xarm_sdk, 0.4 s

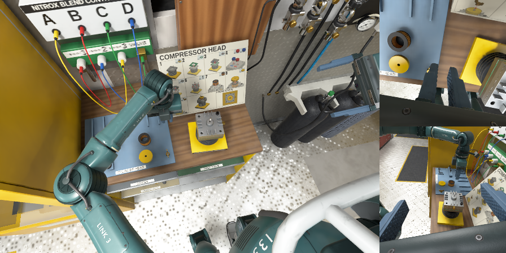R 382 -243 395, 12 95 -29, 95 -2 31, 110. L 530 162 163, 1 -1 -100, -10 -99 1, 16. Base. Camera 190 168 807, 41 -11 -91, -26 -97 0
right.set_servo_cartesian([382.3, -243.3, 394.7, 132.6, -64.9, 133.2])
right.set_gripper_position(850)
left.set_servo_cartesian([530.4, 162.4, 162.9, 179.5, -0.6, -5.8])
left.set_gripper_position(124)
base.move(0.0, 0.0, 0.0)

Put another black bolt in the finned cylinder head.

left.set_servo_cartesian([536.6, 254.1, 135.5, 179.7, -0.1, -4.9])
base.move(-0.2, 0.0, 0.0)
